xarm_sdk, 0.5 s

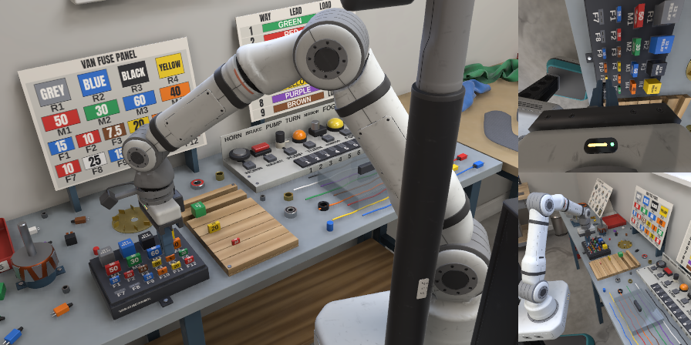R 295 472 101, -1 -1 -100, 94 34 -1, 4. Camera -521 417 725, 85 -14 -50, -20 -98 -5
arm.set_servo_cartesian([294.7, 472.4, 101.3, -179.3, 0.5, 109.9])
arm.set_gripper_position(33)

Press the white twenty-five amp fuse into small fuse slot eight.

arm.set_servo_cartesian([270.9, 545.2, 70.6, -179.4, 0.2, 110.0])
arm.set_gripper_position(2)
